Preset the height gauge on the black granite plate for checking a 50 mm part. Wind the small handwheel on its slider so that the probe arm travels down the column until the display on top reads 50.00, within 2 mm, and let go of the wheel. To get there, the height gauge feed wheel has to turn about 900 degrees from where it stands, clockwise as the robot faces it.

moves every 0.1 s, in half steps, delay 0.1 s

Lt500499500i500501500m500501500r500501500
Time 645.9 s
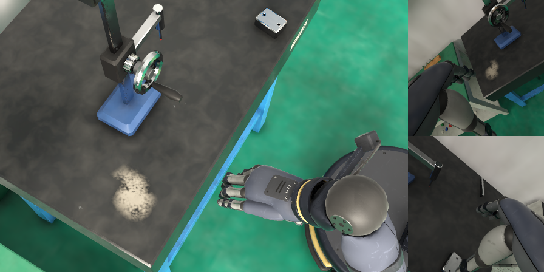C566 R536720443500600500414500551096t515488623i521606624m504606625r487607622l472604602e619693479 L529705314500600500586500449096t515512623i521394624m504394625r487393622l472396602e583718263

L494506513503500505500t500491501i500509501m500509500r500509500l500507504
L483518531507500512500t500489501i500513501m500512500r500512500l500509505
L473532550512500521500t500485501i500514501m500512500r500512500l501509504
L464542566519500529500t500487500i500512500m500512500r500512500l501510504
L462544575521500532500t500488500i500511500m500512500r500512500l500508503
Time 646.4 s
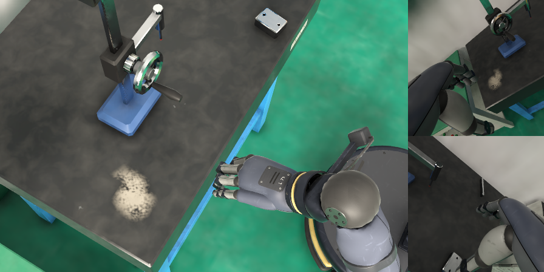C566 R536720443500600500414500551096t515488623i521606624m504606625r487607622l472604602e619693479 L524710322488599506585513449075t515498624i521409626m504407625r488406622l472405607e584722264

L463542576522500534500t500494500i500504500m500511500r500511500l500510502
L465540575522500534500t500495500i500505500m500505500r500505500l500505500
L468538573522500534500t500499500i500501500m500499500r500503500l500504499
L471534570521500536500t500490499i500506499m500501499
L472532569523500535500t500498500i500502500m500502500l500501500e513542511
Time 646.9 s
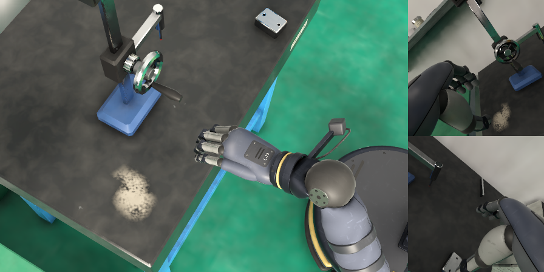C566 R536720443500600500414500551096t515488623i521606624m504606625r487607622l472604602e619693479 L513721343459588524576547455056t515488624i521418626m504417625r488418622l472416609e587735265

L477530568522502534500t500491500i500506500m500504500e509546516
L482528565522502534500t500503500i500499500m500501500
L486526564523500535500t500503500
L486526561522500534500i500497500
L491526561522500534500
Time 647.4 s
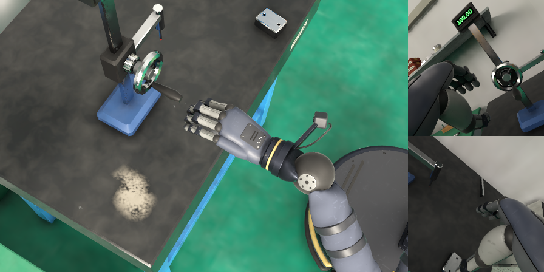C566 R536720443500600500414500551096t515488623i521606624m504606625r487607622l472604602e619693479 L506728361435565540556576467050t515485624i521421625m504419625r488419622l472417609e589751272

L496526558520500535500
L501526555520500535500
L501526550522500534500
L505524545520500530500
L507522540516500528500
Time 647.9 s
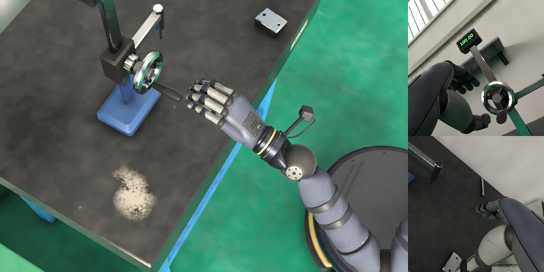C566 R536720443500600500414500551096t515488623i521606624m504606625r487607622l472604602e619693479 L505733376419533549528594483052t515487624i521420625m504419625r488419622l472417609e599779299

L506518531513500523500
L506514522510502517500
L504510511506502510500
hold
hold
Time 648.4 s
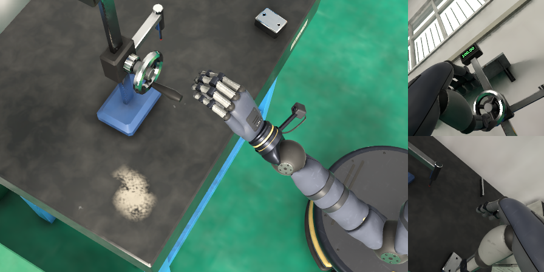C566 R536720443500600500414500551096t515488623i521606624m504606625r487607622l472604602e619693479 L506737383416515552512599492052t515487624i521420625m504419625r488419622l472417609e609788316

hold
L498498501
L482496513
L463494524
L451494531
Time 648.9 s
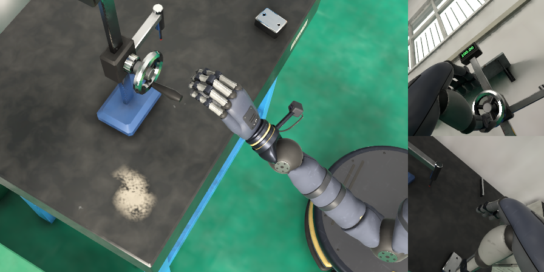C566 R536720443500600500414500551096t515488623i521606624m504606625r487607622l472604602e619693479 L504736384416515552512599492052t515487624i521420625m504419625r488419622l472417609e607788317

L448498530
L455504521
L464508509
L473512493
L479514480
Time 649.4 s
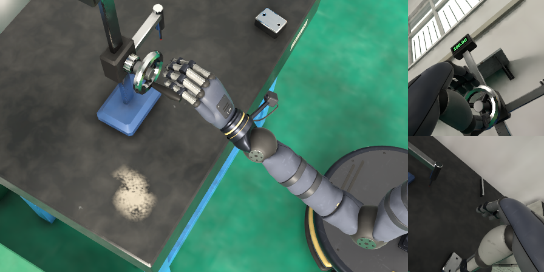C566 R536720443500600500414500551096t515488623i521606624m504606625r487607622l472604602e619693479 L491737390416515552512599492052t515487624i521420625m504419625r488419622l472417609e596786324

L479512468
L475506461
L474498459t498500500
L477486460t497500500
L480474465
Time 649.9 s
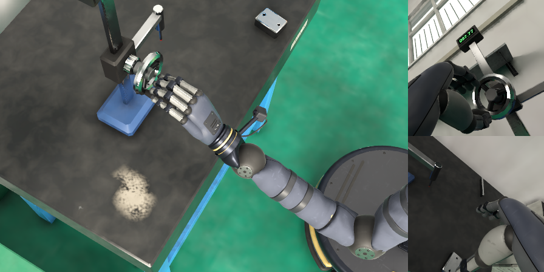C566 R536720443500600500414500551096t515488623i521606624m504606625r487607622l472604602e619693479 L485738381416515552513599492053t517487624i521420625m504419625r488419622l472417609e593784318

L485464474
L491458484t497498500
L499454494t497497500
L505456504t498496500
L510458513t500495500
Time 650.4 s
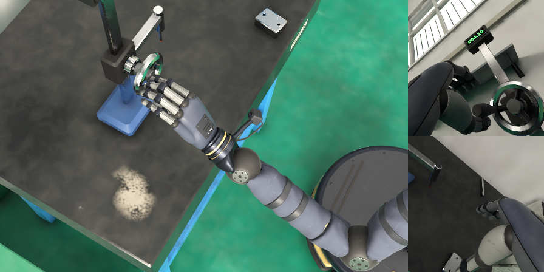C566 R536720443500600500414500551096t515488623i521606624m504606625r487607622l472604602e619693479 L482728376416515552513599492056t513490624i521420625m504419625r488419622l472417609e587779311

L516462523t502494500
L521468529
L525480536t503494500
L526490541t504495500
L527502542t504495500
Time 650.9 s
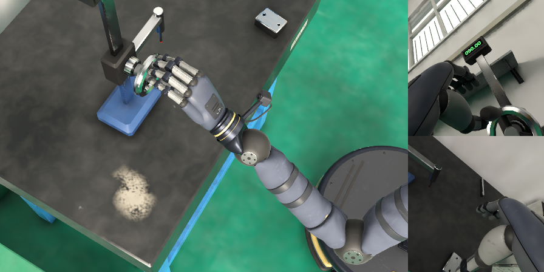C566 R536720443500600500414500551096t515488623i521606624m504606625r487607622l472604602e619693479 L487721383416515552512599492052t512486624i521420625m504419625r488419622l472417609e585778314

L526514541t504497500
L524528537t505498500
L521538532t505500500
L513546523t504502500
L506548515t503504500
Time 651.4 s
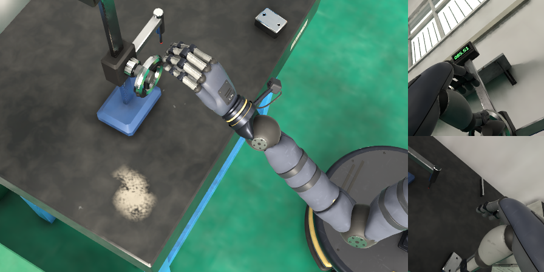C566 R536720443500600500414500551096t515488623i521606624m504606625r487607622l472604602e619693479 L493727392416515552512599492047t516481624i521420625m504419625r488419622l472417609e591783324

L499552503t502505500
L493552492t501505500
L487548482t499505500
L483542475t498505500
L478532466t497504500
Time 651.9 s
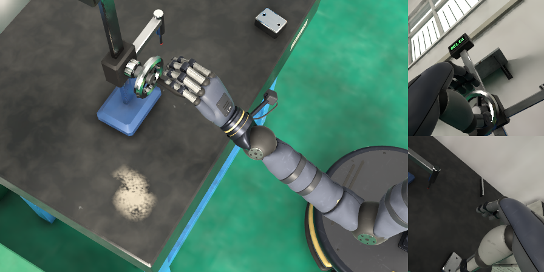C566 R536720443500600500414500551096t515488623i521606624m504606625r487607622l472604602e619693479 L492740391416515552512599492051t519486624i521420625m504419625r488419622l472417609e597787326

L475522461t497503500
L476508458t496502500
L476498458t496501500
L478486462t495500500
L478476466t495498500
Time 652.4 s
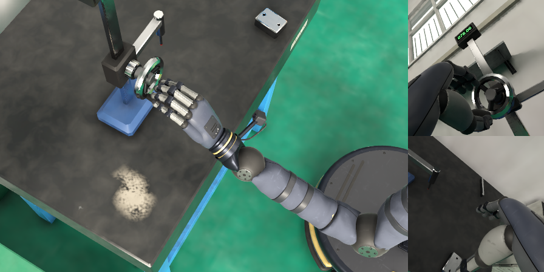C566 R536720443500600500414500551096t515488623i521606624m504606625r487607622l472604602e619693479 L486744381416515552513599492056t517490624i521420625m504419625r488419622l472417609e596785319

L485466474t496497500
L490460483t497496500
L497456490t498495500
L503454501t499494500
L510456513t501494500
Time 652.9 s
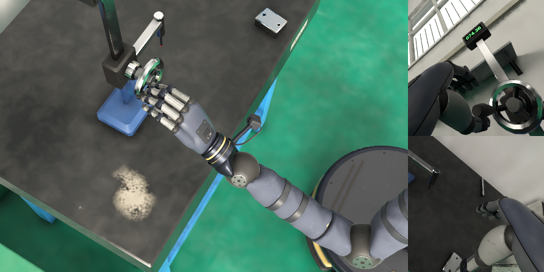C566 R536720443500600500414500551096t515488623i521606624m504606625r487607622l472604602e619693479 L482734376416515552513599492056t512490624i521420625m504419625r488419622l472417609e590781312

L514460520t502494500
L519468529t503494500
L523476535t504494500
L527488540t504495500
L528500541t505496500
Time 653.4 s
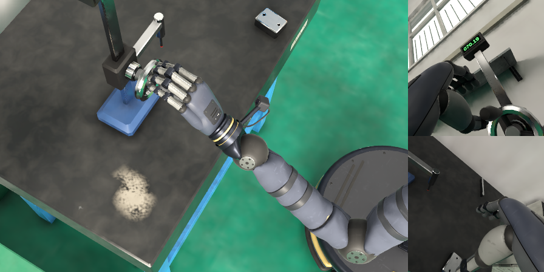C566 R536720443500600500414500551096t515488623i521606624m504606625r487607622l472604602e619693479 L486726382416515552512599492051t512486624i521420625m504419625r488419622l472417609e587780315

L526512541t505497500
L524522537t505499500
L519536533t505500500
L515544526t504502500
R500500500 L509550516t503503500
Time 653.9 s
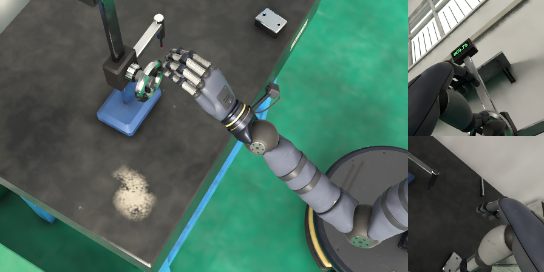C566 R536720443500600500414500551096t515488623i521606624m504606625r487607622l472604602e619693479 L493731392416515552512599492047t516482624i521420625m504419625r488419622l472417609e593784324

L503552505t502504500
L495552496t501505500
L490548487t500505500
L484544477t498505501
L479534468t497504501
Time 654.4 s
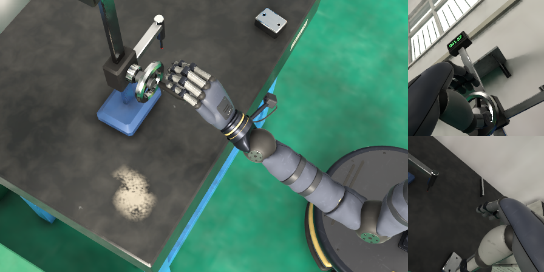C566 R536720443500600500414500551096t515488623i521606624m504606625r487607622l472604602e619693479 L492745392416515552513599492051t519485624i521420625m504419625r488419622l472417609e600787327

L475524461t496503500
L474514459t496502500
L474500459t495501500
L475488461t495500500
L480478465t495498499
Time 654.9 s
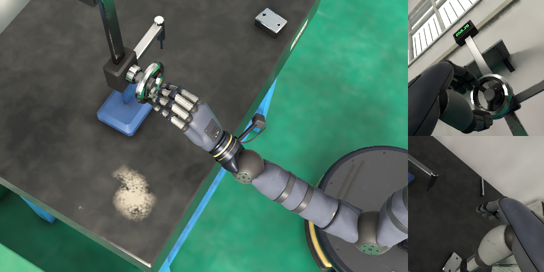C566 R536720443500600500414500551096t515488623i521606624m504606625r487607622l472604602e619693479 L486749382416515552513599492056t517491625i521420625m504419625r488419622l472417609e598786321

L483470470t496497499
L488460479t497496499
L495456487t498495500
L502454499t499494500
L508456509t501494500
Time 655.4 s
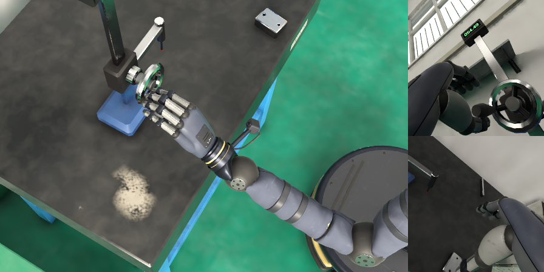C566 R536720443500600500414500551096t515488623i521606624m504606625r487607622l472604602e619693479 L482740375416515552513599492055t512490624i521420625m504419625r488419622l472417609e592782314

L512462516t502494500
L514472520t503494500
L513480518t504495500
L511486515
Lt504496500
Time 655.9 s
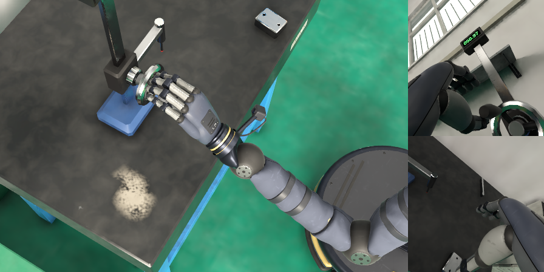C566 R536720443500600500414500551096t515488623i521606624m504606625r487607622l472604602e619693479 L485732380416515552512599492051t513486624i521420625m504419625r488419622l472417609e590781314

L502498503t503497500
Lt503498500
Lt502499500
Lt502500500
hold
